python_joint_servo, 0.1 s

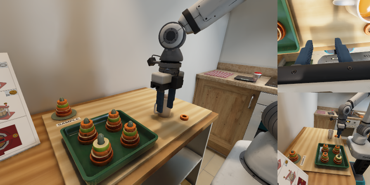R joints -27 -2 130 1 52 28, 363 153 106, -1 0 -100, -3 -100 0, 45. Torso joints 457. Base. Camera 120 501 306, 69 -63 -34, -66 -75 4
arm.servo_j([-0.464, -0.029, 2.263, 0.011, 0.915, 0.485])
arm.gripper.move(0.045)
torso.move(0.457)
base.move(0.000, 0.000, 0.000)

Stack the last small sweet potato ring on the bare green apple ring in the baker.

arm.servo_j([-0.319, -0.058, 2.352, 0.005, 0.857, 0.257])
